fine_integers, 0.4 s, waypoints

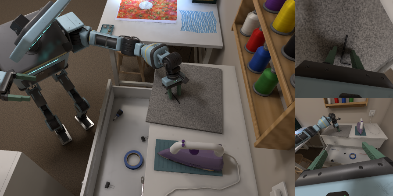R 434 -111 617, 53 79 -31, 85 -51 15, 110. L 718 458 369, 29 -6 -95, -21 -98 0, 43. Camera 1160 -105 1333, -44 37 -82, 64 77 0
43378,-11070,61719,-18727,-12045,-14776,11000,71825,45818,36938,30554,-3177,4704,4252

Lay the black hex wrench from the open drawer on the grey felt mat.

43378,-11096,61725,-18732,-12044,-14783,11000,71184,45048,39938,30565,-3185,4754,4992
